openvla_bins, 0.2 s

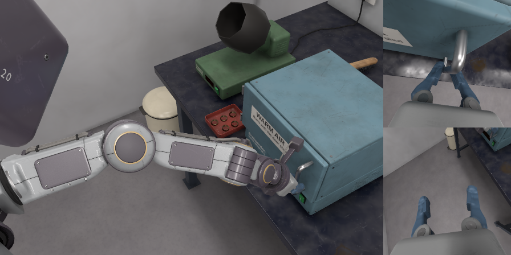R 84 292 471, -22 -4 98, 96 -20 21, 72. L 245 132 863, 64 26 72, 41 67 -62, 11. Base. Camera 916, -6 -66 -75

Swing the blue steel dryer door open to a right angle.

128 128 128 128 128 128 255 126 128 128 128 128 129 0 128 128 128
